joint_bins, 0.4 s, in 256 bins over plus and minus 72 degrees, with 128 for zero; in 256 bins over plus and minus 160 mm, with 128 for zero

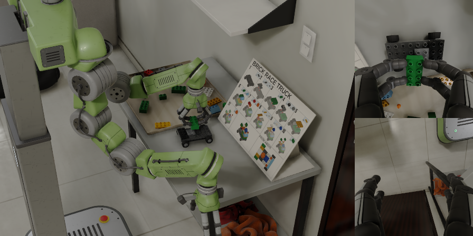R joints 55 -9 51 75 110 160 -28, 312 -530 101, 0 0 -100, 14 99 0, 126, tips 18 -74 147, 18 74 147, -18 74 147, -18 -74 147. L joints -26 29 -1 85 119 149 130, 519 -12 66, -1 1 -100, -97 24 1, 26, tips 18 22 130, 18 -20 130, -18 -20 130, -18 21 131. Torso joints 648. Base. Camera -258 -1593 1439, 32 73 -61, 91 -41 0

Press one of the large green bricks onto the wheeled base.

128 128 128 128 128 128 128 255 128 128 128 128 128 128 128 128 128 128 128 128 126 134 125 122 133 121 143 22 128 128 128 128 128 128 128 128 128 128 128 128 128 128 128 128
